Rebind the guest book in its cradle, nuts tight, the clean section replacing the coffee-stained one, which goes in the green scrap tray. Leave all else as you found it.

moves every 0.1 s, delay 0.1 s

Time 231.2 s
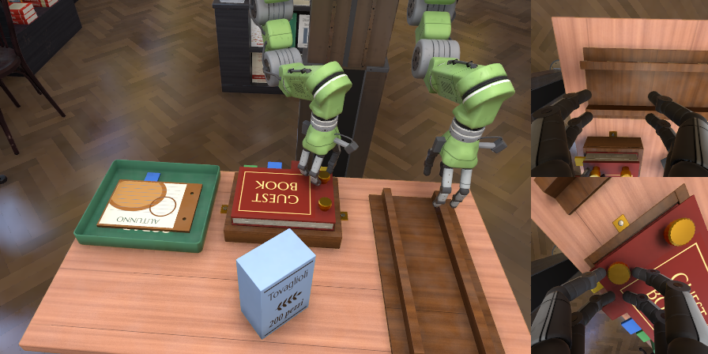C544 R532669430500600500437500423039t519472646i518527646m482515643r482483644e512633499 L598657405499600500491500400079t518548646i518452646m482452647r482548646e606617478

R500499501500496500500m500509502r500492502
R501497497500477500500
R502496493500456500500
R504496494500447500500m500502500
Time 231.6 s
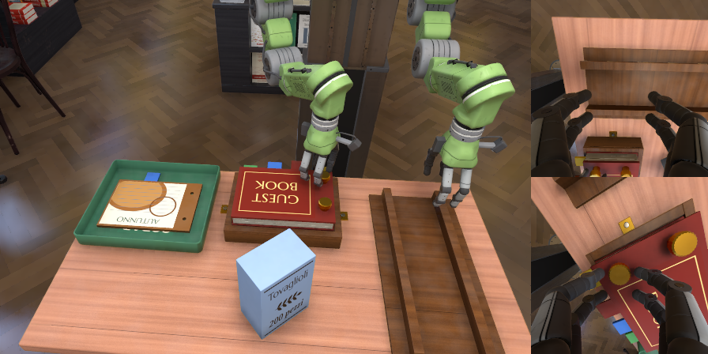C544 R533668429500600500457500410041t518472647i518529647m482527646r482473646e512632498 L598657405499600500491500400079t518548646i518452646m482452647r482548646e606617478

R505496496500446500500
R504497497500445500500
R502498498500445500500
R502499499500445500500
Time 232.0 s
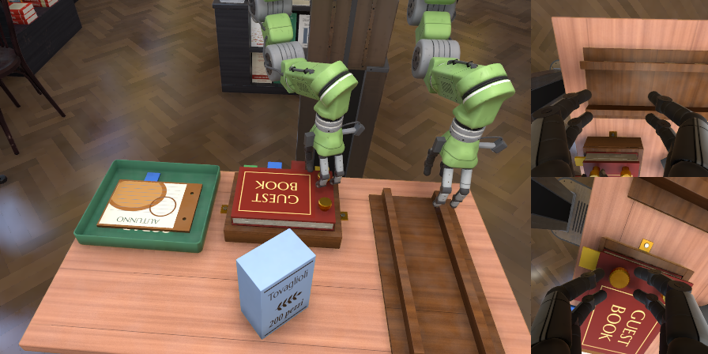C544 R534667426499600500538501408041t518472647i518529647m482528646r482472646e513627496 L598657405499600500491500400079t518548646i518452646m482452647r482548646e606617478

R502499499500445500500
R502500499500446500500
R503500499500446499500
R503500500500445500500
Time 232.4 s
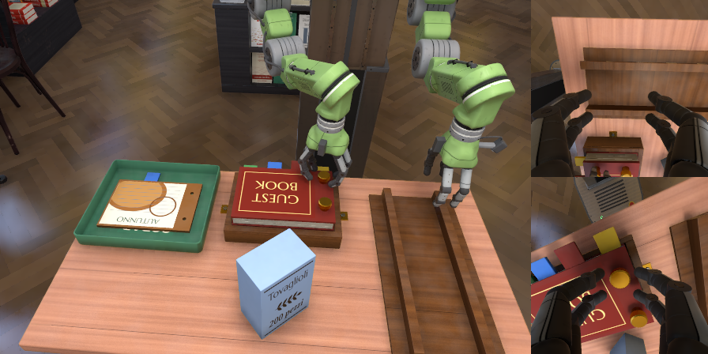C544 R535667425500600500594501466041t518472647i518529647m482528646r482472646e513624496 L598657405499600500491500400079t518548646i518452646m482452647r482548646e606617478

R503499501499445500500
R503499502500445500500
R503499503500445500500
R504500503500446500500e500495501
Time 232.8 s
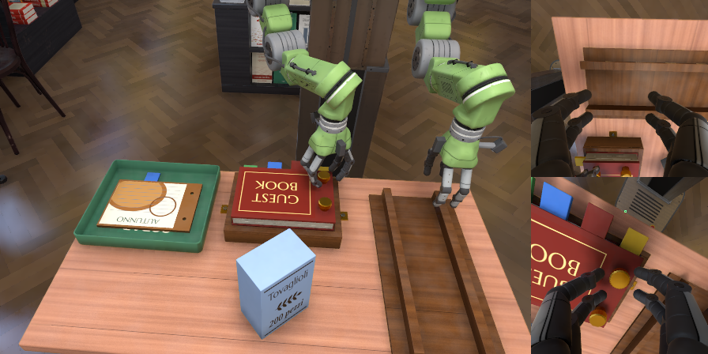C544 R537667425500600500588500548041t518472647i518529647m482528646r482472646e513620497 L598657405499600500491500400079t518548646i518452646m482452647r482548646e606617478

R504501502500446500500e500499501
R505502503500445500500e500501501
R505502505500445500500e500502502
R505502507499445500500e499501504
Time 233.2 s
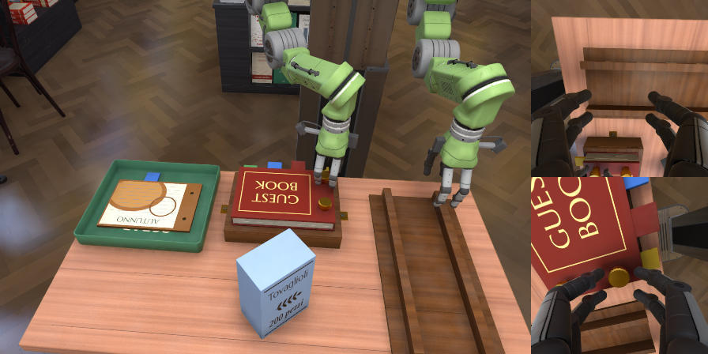C544 R539668426500600500524500597041t518472647i518529647m482528646r482472646e513619497 L598657405499600500491500400079t518548646i518452646m482452647r482548646e606617478

R504502508499449500500t500503500i500496500m500498500r500502500e499502505
R502501506500469500500t500508500i500491500m500492500r500508500e499503503
R500500502500489500500t500512500i500487500m500489500r500512500e500502500
Rt500512500i500487499m500489500r500512500
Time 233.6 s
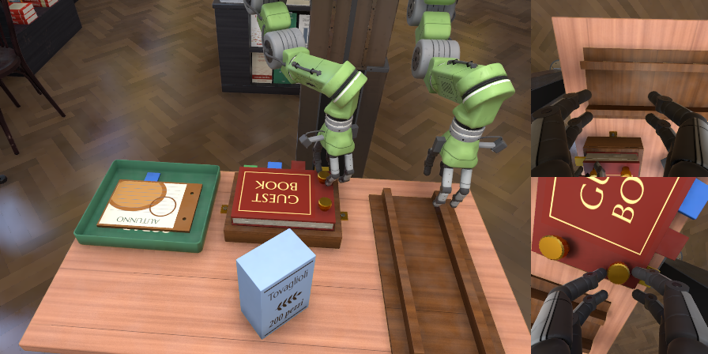C544 R540669429500600500466500594031t518477647i518524647m482525646r482476646e512620499 L598657405499600500491500400079t518548646i518452646m482452647r482548646e606617478

Rt500499499i500497499m500490500r500505500
Rt500498499i500499499m500496500r500505500
Rt500504499i500495499m500501500r500501500
Rt500510498i500491497m500497498r500506498
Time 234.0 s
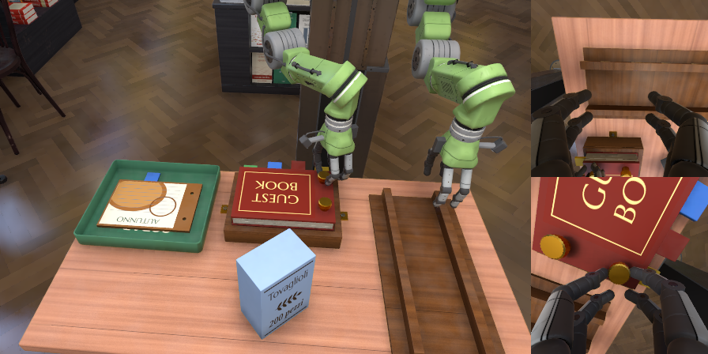C544 R540669428500600500465500594028t518478647i518522647m482515646r482485647e512620499 L599657405499600500491500400079t518548646i518452646m482452647r482548646e606617478

Ri500489497m500495498
Rm500495498r500505498
hold
R500500502
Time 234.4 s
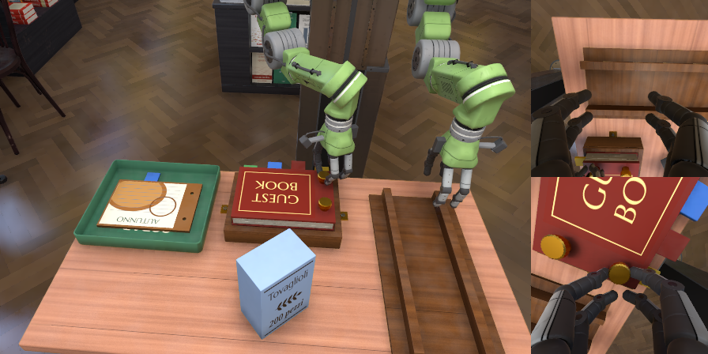C544 R540669428500600500465500594025t518480647i518521647m482511644r482490645e512620499 L598657405499600500491500400079t518548646i518452646m482452647r482548646e606617478

R500501501500504500500
R500501498500523500500
R500500495500544500500
R499501493500553500500
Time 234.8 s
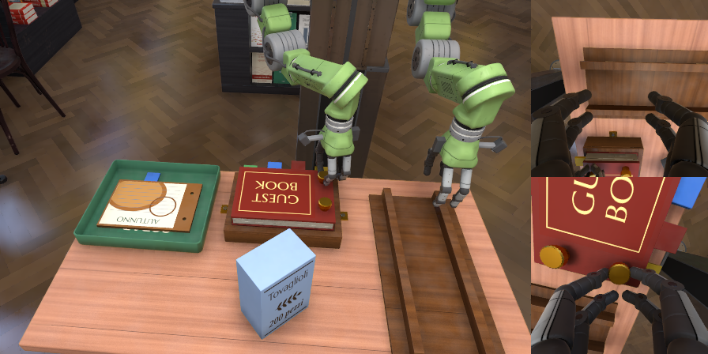C544 R540669427500600500489500599025t518480647i518521647m482511644r482491644e513621498 L598657405499600500491500400079t518548646i518452646m482452647r482548646e606617478

R498501493500555500500
R496500494500555499500
R494500495500555499500
R493500496500555500500
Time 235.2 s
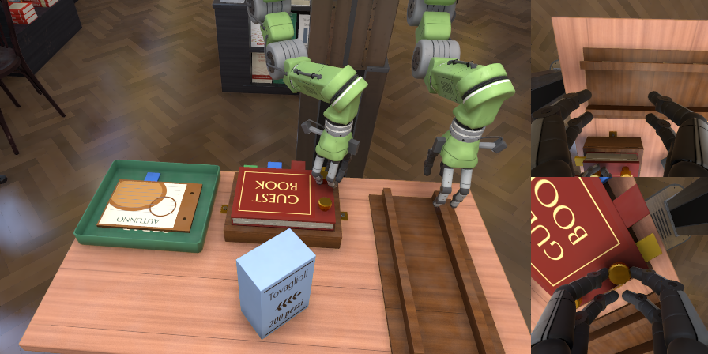C544 R539669424500600500566500575025t518480647i518521647m482511644r482491644e514625495 L598657405499600500491500400079t518548646i518452646m482452647r482548646e606617478

R493501497500555500500
R492501499500555500500
R491500501500555500500e498503501
R491500502500555500500e498499504
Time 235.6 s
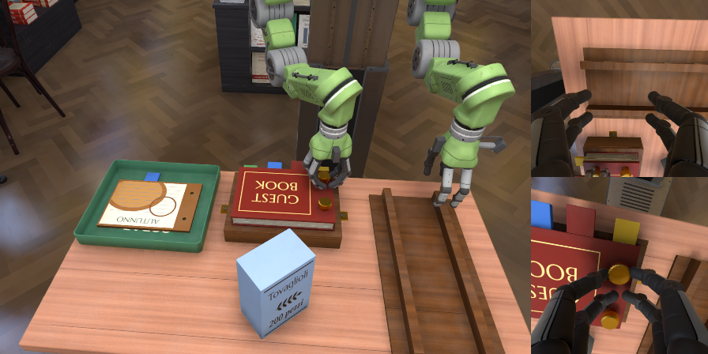C544 R536669422500600500600500501025t518480647i518521647m482511644r482491644e514629493 L598657405499600500491500400079t518548646i518452646m482452647r482548646e606617478

R492501504500555500500e497499505
R493500505499555500500e497501506
R494500507499555500500e497501507
R495501508500555500500e497501508
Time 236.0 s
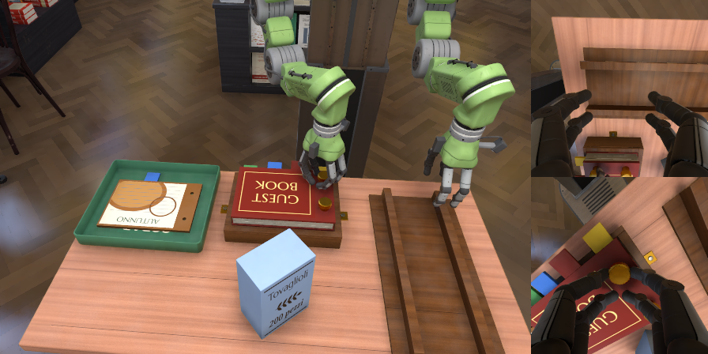C544 R533669424499600500568500427025t518480647i518521647m482511644r482491644e513629495 L598657405499600500491500400079t518548646i518452646m482452647r482548646e606617478

R496500508500555499500e498500507
R498500509500555500500e498502508
R500500509500555500500e499506506
R502500509500555500500
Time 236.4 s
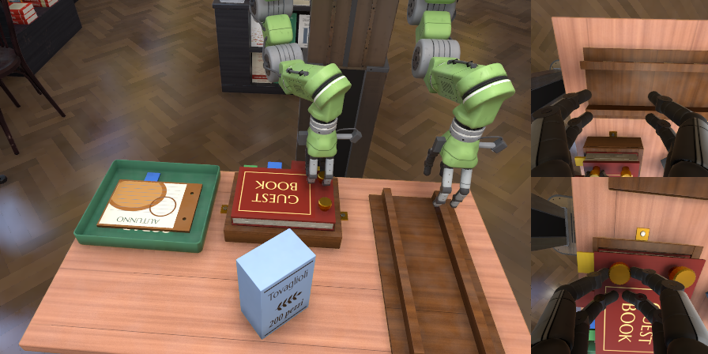C544 R532669427500600500491500400025t518480647i518521647m482511644r482491644e512629498 L598657405499600500491500400079t518548646i518452646m482452647r482548646e606617478

R503500508500551500500t500506498i500492498
R502500505500532500500t500502499i500497499
Rt500499500i500501500m500501500r500499500
Rt500499500m500502500r500498500
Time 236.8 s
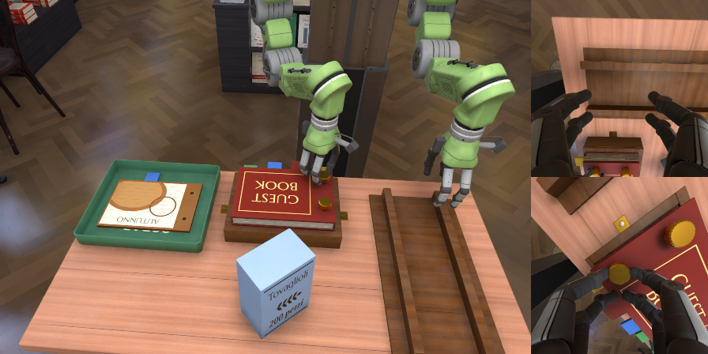C544 R533669430500600500437500422026t518479647i518521647m482511644r482491644e512633499 L599657405499600500491500400079t518548646i518452646m482452647r482548646e606617478

Rt500498500i500502500m500503500r500497500
Rt500498500i500503500m500503500r500497500
Rt500495500i500505500m500508501r500492501
Rt500493500i500507500m500512502r500486502
Rt500495499i500504499m500512502r500486502
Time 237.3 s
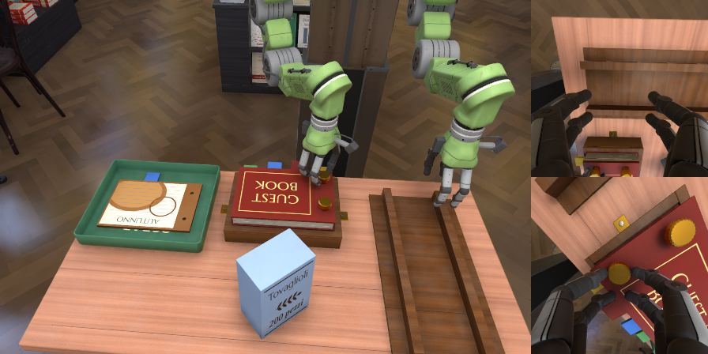C544 R532669430500600500437500422035t518475647i518526648m482516645r482485645e512633499 L598657405499600500491500400079t518548646i518452646m482452647r482548646e606617478

Rm500509501
Rm500505501r500494501
Rr500497500
R500500500500496500500
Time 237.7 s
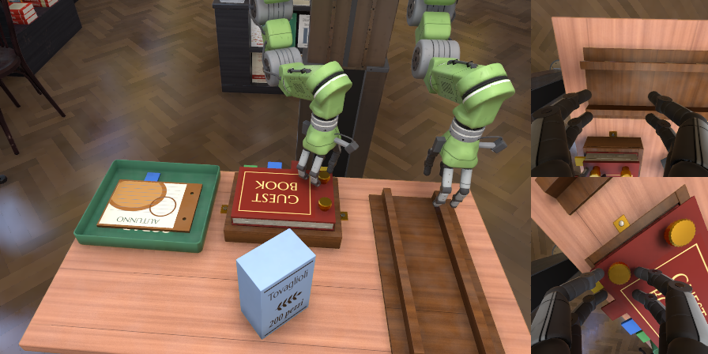C544 R532669430500600500437500422041t518471646i518529647m482527646r482473647e512633499 L598657405499600500491500400079t518548646i518452646m482452647r482548646e606617478

R501498497500476500500m500501500
R502495494500455500500i500499500
R503495494499445500500
R505496495499443500500
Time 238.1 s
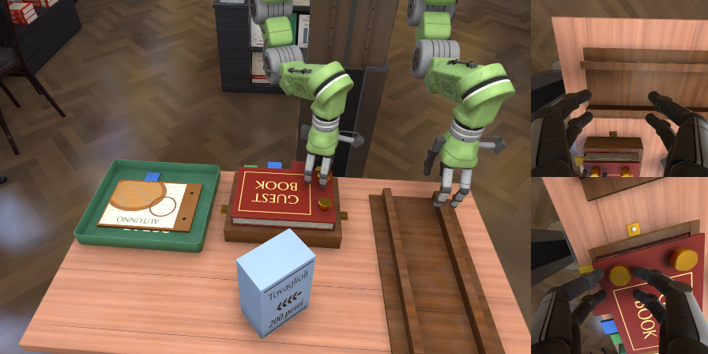C544 R533668428500600500478500402041t518471646i518529647m482528647r482472646e512631498 L598657405499600500491500400079t518548646i518452646m482452647r482548646e606617478

R504497497500443500500e501487498
R502499498500443500500
R502500498500442500500
R502500499500443500500
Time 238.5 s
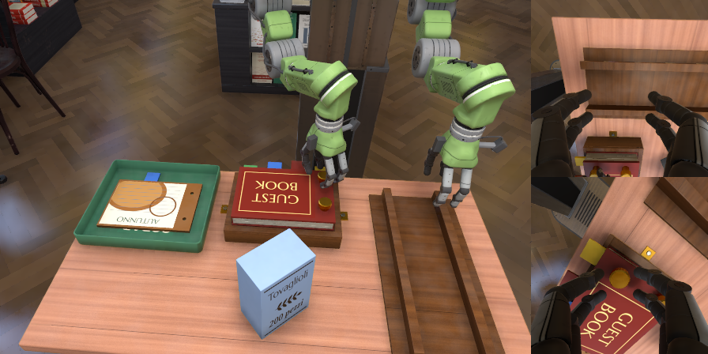C544 R535668426500600500561500421041t518471646i518528647m482528647r482472646e513626497 L598657405499600500491500400079t518548646i518452646m482452647r482548646e606617478

R503499499499443500500
R503499500499443500500
R503499501500443501500
R503499501500443501500
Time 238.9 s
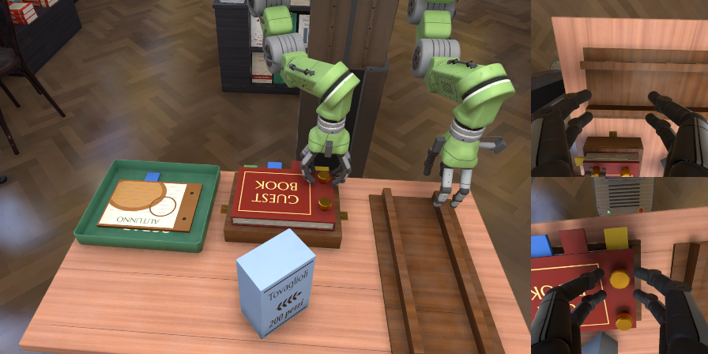C544 R536667425500600500600500496041t518471646i518528647m482528647r482472646e513622497 L598657405499600500491500400079t518548646i518452646m482452647r482548646e606617478

R503500502500443500500
R503500503500443500500e500497501
R502499504500442500500e500502501
R502499504500442500500e500502502
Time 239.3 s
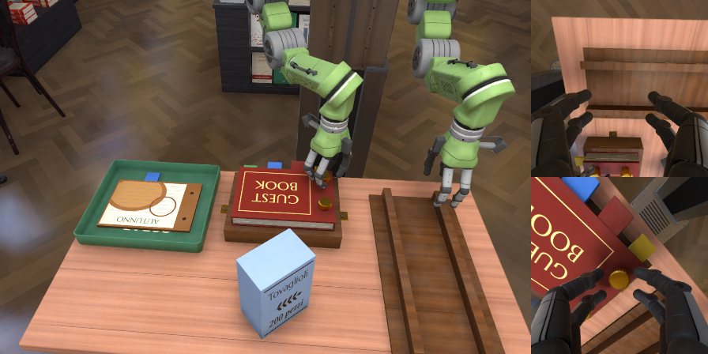C544 R537667426500600500568500574041t518471646i518528647m482528647r482472646e513619497 L598657405499600500491500400079t518548646i518452646m482452647r482548646e606617478

R501500504500443500500e499500502
R500500504500443500500e499500502
R500499504500443500500e499501503
R499499504500443500500e499500503
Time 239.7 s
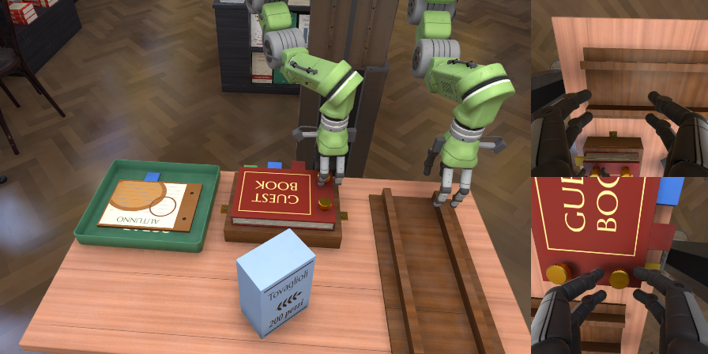C544 R538667427500600500487500599041t518471646i518528647m482528647r482472646e512619498 L598657405499600500491500400079t518548646i518452646m482452647r482548646e606617478

R499500505500443500500e498500504
R499501506500442500500e498500505
R498502507500442500500e498501506
R496502507499443500500e497502507
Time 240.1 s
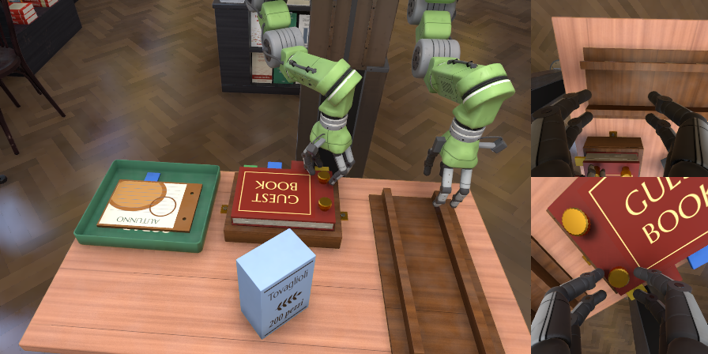C544 R537668429500600500415500553041t518471646i518528647m482528647r482472646e512619500 L598657405499600500491500400079t518548646i518452646m482452647r482548646e606617478

R494502506499443500500e497502507
R493502505500447501500e498501505
R495501503500467501500
R498500502500488500500
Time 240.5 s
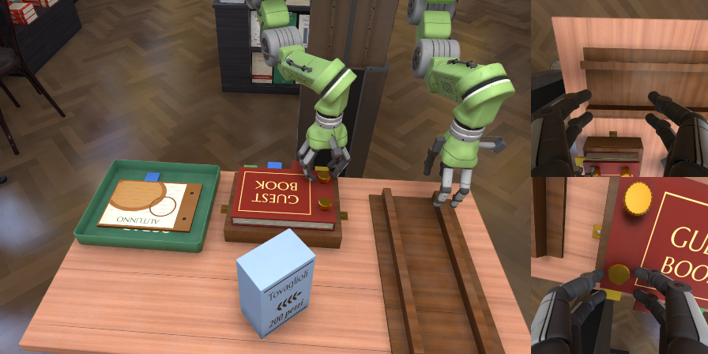C544 R535669431499600500403499477041t518471646i518528647m482528647r482472646e511620503 L598657405499600500491500400079t518548646i518452646m482452647r482548646e606617478

R500500501
hold
Rt500502500i500497500m500497500r500502500
Rt500508500i500492500m500492500r500508500
Rt500511500i500488500m500488500r500512500
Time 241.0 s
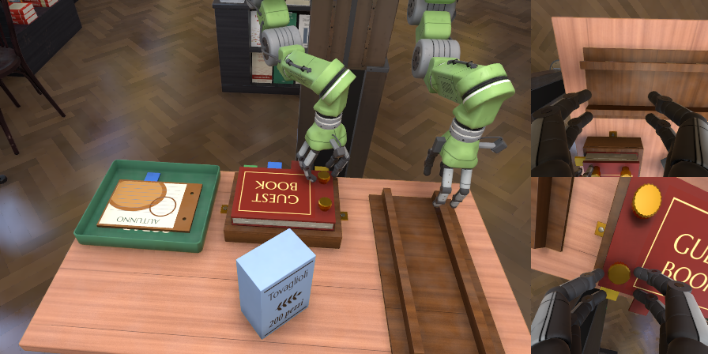C544 R535669431500600500404500472040t518471646i518528647m482528647r482472646e511620503 L598657405499600500491500400079t518548646i518452646m482452647r482548646e606617478

R500499501t500511500i500488500m500488500r500512500
Rt501500500i500498500m500499500r500501500
Rt501503498i500494497m500497498r500502498
hold
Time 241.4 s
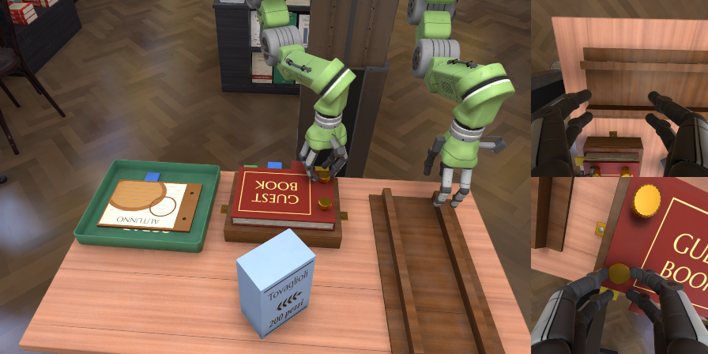C544 R535669431500600500404500472026t518479647i518521648m482517647r482483646e511620503 L598657405499600500491500400079t518548646i518452646m482452647r482548646e606617478

Rt500507498i500490497m500494498r500506498
hold
R500500501
R500500501500504500500
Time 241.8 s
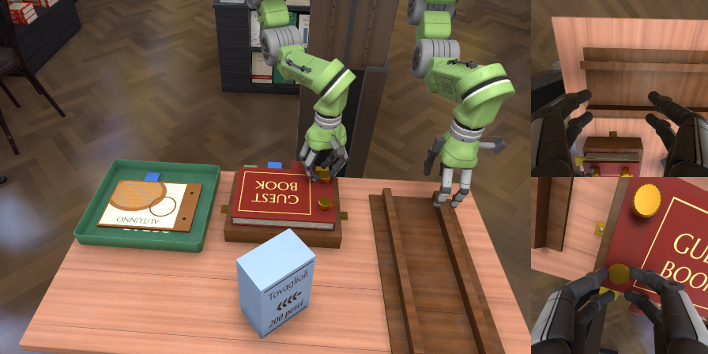C544 R535669431500600500404500472026t519479646i518521647m482513645r482486644e511620503 L598657405499600500491500400079t518548646i518452646m482452647r482548646e606617478

R503500501500523500500
R507500501500544500500
R508500500500553500500
R508500499500554499500
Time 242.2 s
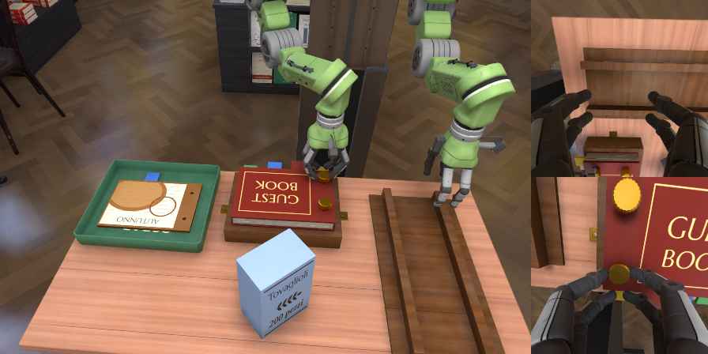C544 R536669431500600500400500507026t518479647i518520647m482512644r482488644e511622502 L598657405499600500491500400079t518548646i518452646m482452647r482548646e606617478

R507500497500554499500
R506500495500554500500
R505500494500555500500
R503500494500555500500
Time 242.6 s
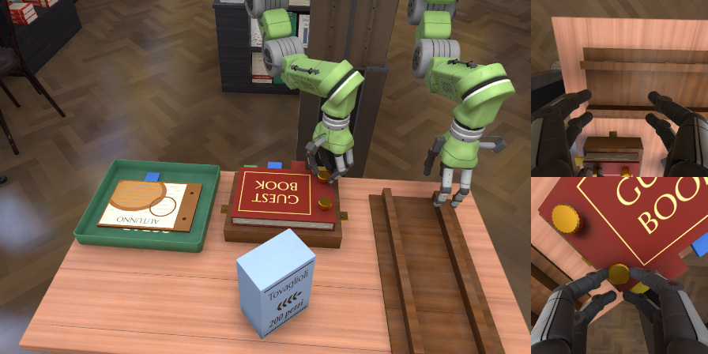C544 R539669430500600500437500578026t518479646i518521647m482512644r482488644e512626499 L598657405499600500491500400079t518548646i518452646m482452647r482548646e606617478

R501500493500554500500e503504491
R500500493500554500500e503501492
R498500493500554500500e502501493
R496500493500555499500e501500495
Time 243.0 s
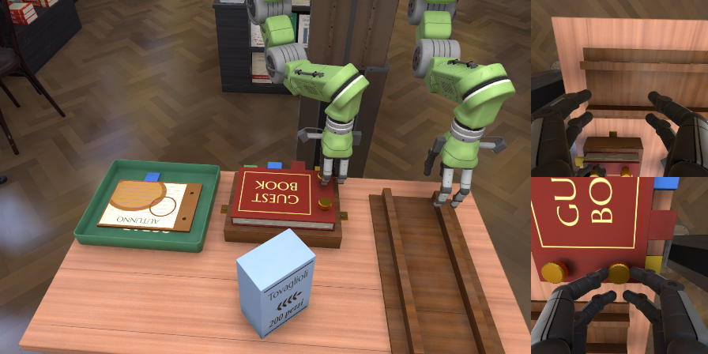C544 R540669426499600500515500599026t518479647i518520647m482512644r482488644e514628495 L599657405499600500491500400079t518548646i518452646m482452647r482548646e606617478

R495500494499555499500e500501496
R493500495500554500500e500501496
R492500497500554500500e500500497
R492500498500555500500e499500500
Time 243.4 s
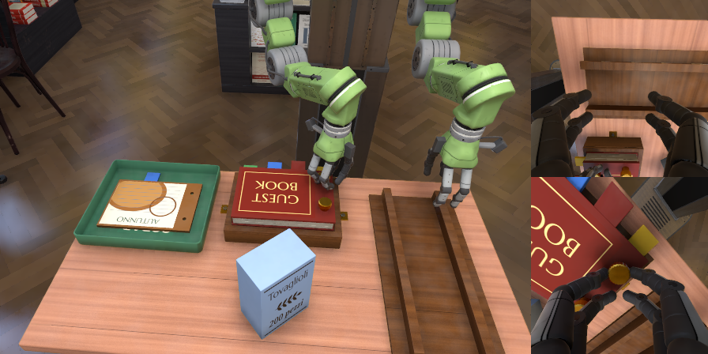C544 R538669423500600500583500556026t518479647i518521647m482512644r482488644e514629493 L599657405499600500491500400079t518548646i518452646m482452647r482548646e606617478

R492499500499555500500e498500502
R491499501499555500500e498500502
R491499502500554500500e498500503
R491500503500554500500e498500504
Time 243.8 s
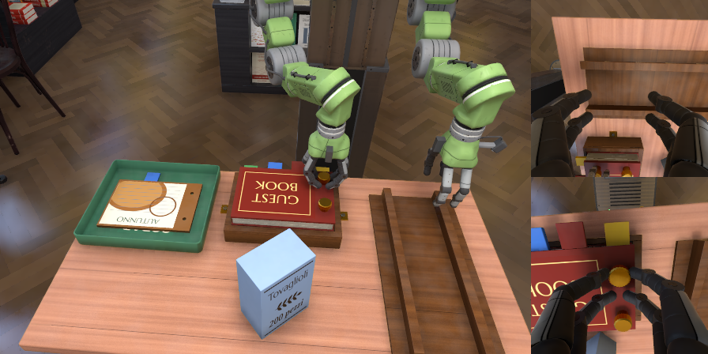C544 R535669423500600500597500476024t518480646i518521647m482512644r482488644e514629494 L598657405499600500491500400079t518548646i518452646m482452647r482548646e606617478

R492499504499555500500e498500505
R493499506500555500500t500504499i501490497e498501507
R494500508500555500500i501490497e498501507
R495500509500551500500i501489497e498499508
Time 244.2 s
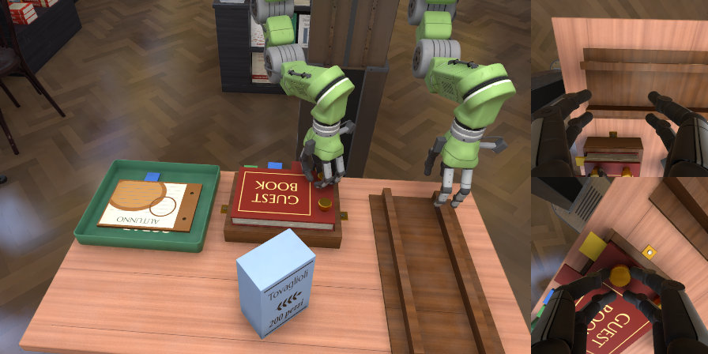C544 R533669425500600500549500413025t518481646i518522647m482512644r482488644e513629496 L599657405499600500491500400079t518548646i518452646m482452647r482548646e606617478

R497500506500532500500t500504499i501490497m500501500r500499500e498499505
R499500503i501489497m500500501e499500502
Ri502489497e500500501
Ri502489497
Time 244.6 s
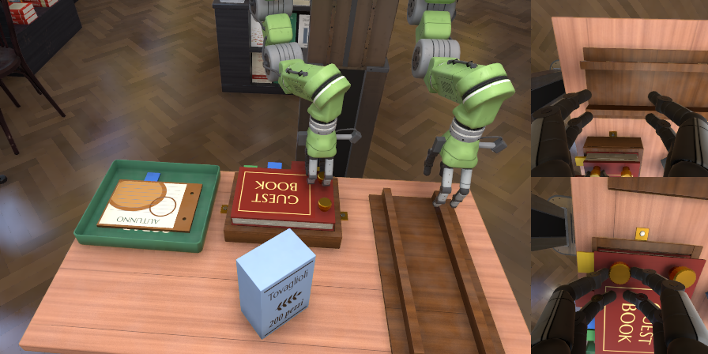C544 R531669427500600500502500400026t518480647i518522647m482512645r482487644e512629498 L598657405499600500491500400079t518548646i518452646m482452647r482548646e606617478

Ri502489497m500499500
Ri502490497r500501500
Rt500508498i502485495m500495498r500505499
Rt500519492i501469486m500480489r500520491
R500500502500503500500t500531484i501454472m500466477r500534479
R500500504500518500500t501535480i501449465m500466474r500535475
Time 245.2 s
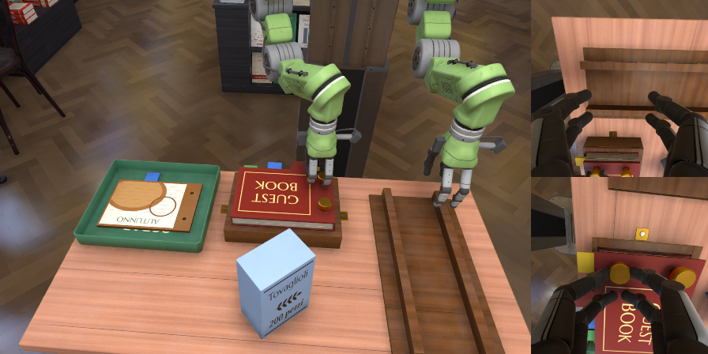C544 R531669427500600500502500400024t518481647i518521647m482507643r482492643e512629498 L598657405499600500491500400079t518548646i518452646m482452647r482548646e606617478

R500500507500533500500t501535479i501448464m500467475
R501500507500536500500t501535480i501449464
R502500506500533500500i501449465m500468476
R501500505500527500500i501449465
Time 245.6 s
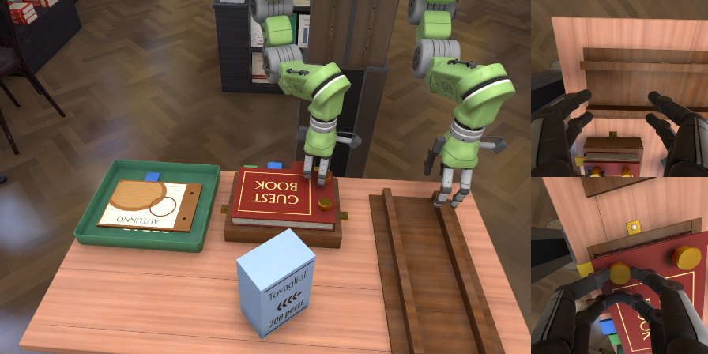C544 R532669428500600500464500407023t518482646i518520647m482504641r482495641e512631499 L599657405499600500491500400079t518548646i518452646m482452647r482548646e606617478

R501500504500520500500
R500500503500511500500
hold
R499500502500502500500
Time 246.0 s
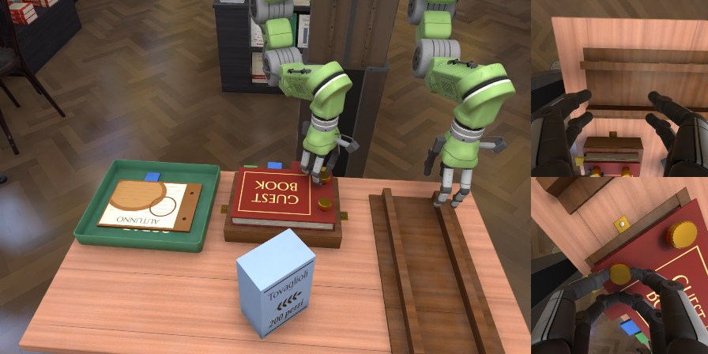C544 R533669430500600499438499422022t517482646i518521647m482504641r482495641e512633499 L599657405499600500491500400079t518548646i518452646m482452647r482548646e606617478

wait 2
Rt501527487i501458477m500474483r500526483
Rt500510497i500484495m500490496r500510496
Rt500499500i500500501m500500501r500500501
Rt500499500i500501500m500501500r500499500
R499500501t500498499i500501499m500501499r500499499
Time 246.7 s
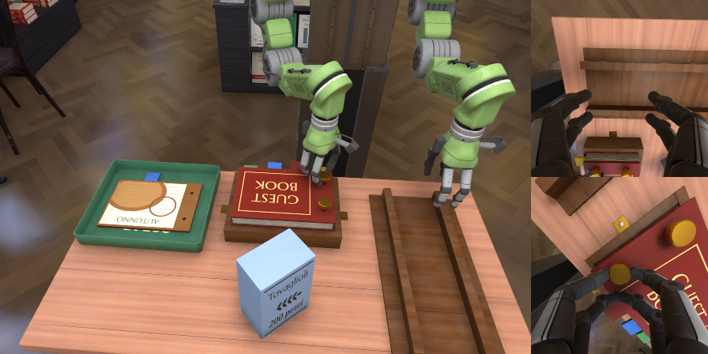C544 R533669430500600499437499422025t517481646i518522647m482505643r482494643e512633499 L599657405499600500491500400079t518548646i518452646m482452647r482548646e606617478

Rt500498500i500501499m500501499r500499499
Rt501494500i500504500m500508501r500492501
Rt501491501i500508500m500516503r500484503
Ri500505500m500517504r500483504
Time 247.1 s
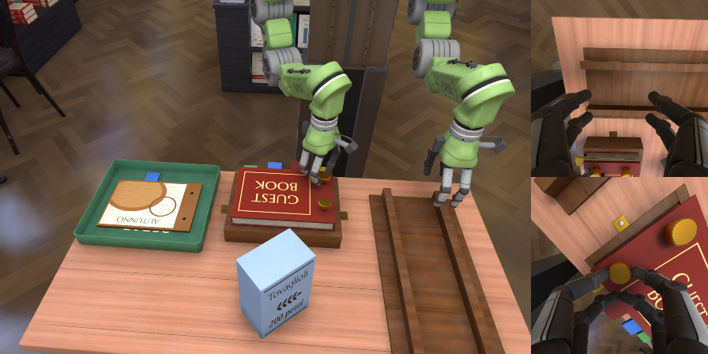C544 R532669430500600500437500423030t517478646i518524647m482508642r482491642e512633499 L598657405499600500491500400079t518548646i518452646m482452647r482548646e606617478

Rt501497500i500502499m500514503r500487503
Rm500508502r500492502
Rm500505501
R500499501500496500500
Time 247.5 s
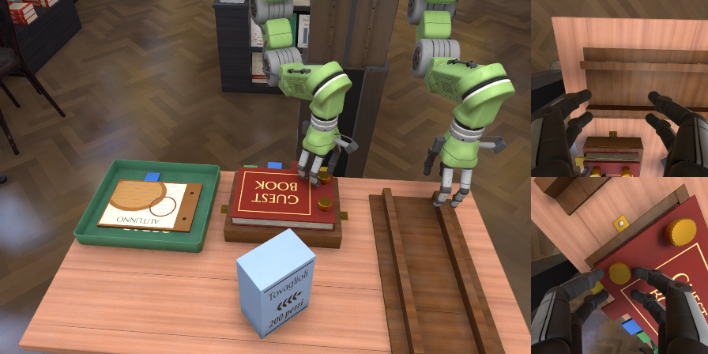C544 R532669430500600500437500423041t518471646i518528646m482525646r482475646e512633499 L598657405499600500491500400079t518548646i518452646m482452647r482548646e606617478

R501497497500476500500
R502496494500456500500r500499500
R504496494500447500500
R504496495500445500500
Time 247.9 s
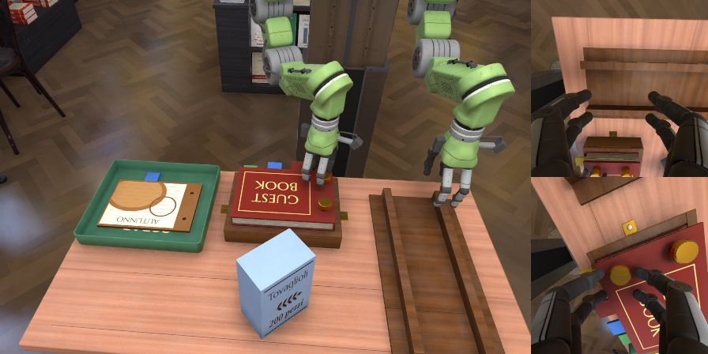C544 R533668428500600500467500406041t519471646i518528646m482528647r482473647e512631498 L598657405499600500491500400079t518548646i518452646m482452647r482548646e606617478

R503498496500445500500
R501500497500445500500
R500501496500445500500
R500501494499445500500
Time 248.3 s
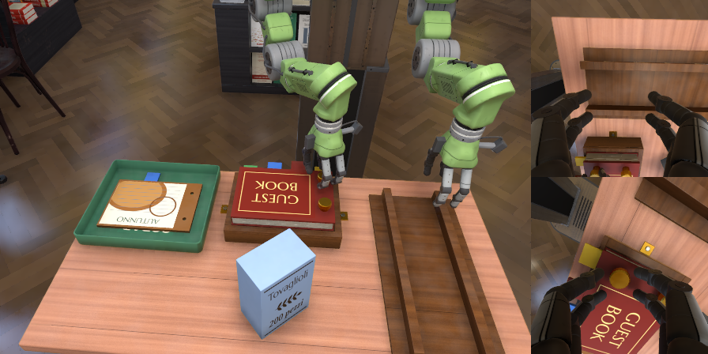C544 R534668426500600500548500412041t519471646i518528646m482528647r482472647e513627497 L598657405499600500491500400079t518548646i518452646m482452647r482548646e606617478

R502502493499445500500
R504502494500449500500t500502500i500498500m500497500r500503500
R503501497500469500500t500508500i500492500m500491500r500509500
R501500500499490500500t500511500i500489500m500488500r500512500
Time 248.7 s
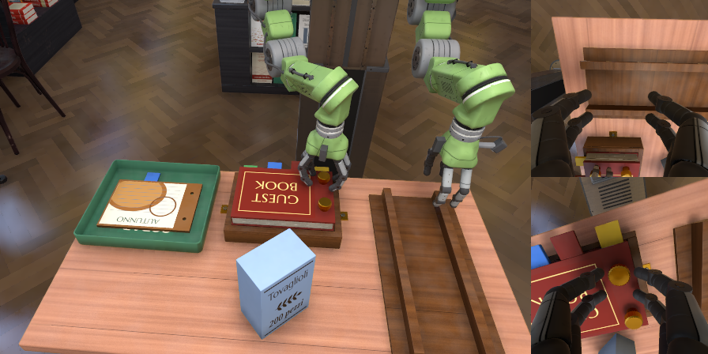C544 R535669423500600500597500475040t519472646i518528646m482528647r482472647e513623494 L598657405499600500491500400079t518548646i518452646m482452647r482548646e606617478

Rt500511500i500489500m500488500r500512500
R499499502500500500500t500504500i500490500m500495500r500505500
Rt500501500i500499500m500498500r500502500
R500500501t500514494i500479491m500482492r500518492
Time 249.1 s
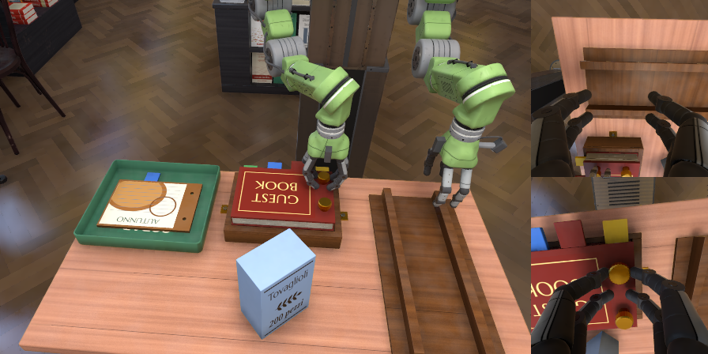C544 R535669422500600500599500484026t519479647i518521648m482516647r482484647e513623495 L598657405499600500491500400079t518548646i518452646m482452647r482548646e606617478

Rt500528486i500461478m500465479r500535479
Rt500537478i500451466m500457467r500543467
Rt500536479i500452467m500466474r500534474
R500500501t500536479i500451466m500466474r500534474
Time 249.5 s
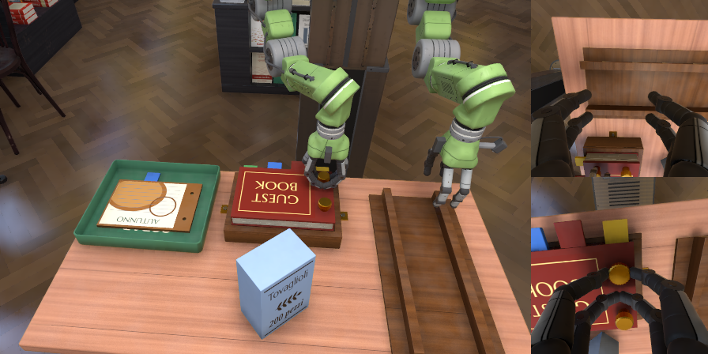C544 R535669422500600500599500484023t518481646i518520646m482505641r482495641e513623495 L598657405499600500491500400079t518548646i518452646m482452647r482548646e606617478

Ri500451467m500466475r500534475
R500500501500503500500t500535480
R498500502500518500500
R495500503500533500500
R495500503500535500500
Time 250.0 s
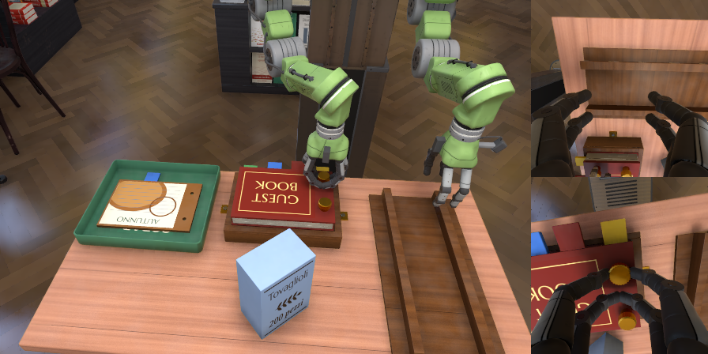C544 R535669423500600500596500473023t518481646i518520646m482504642r482495642e513624495 L598657405499600500491500400079t518548646i518452646m482452647r482548646e606617478

R495500503500531500500
R495500502500524501500
R495500500500518501500
R496500500500511500500
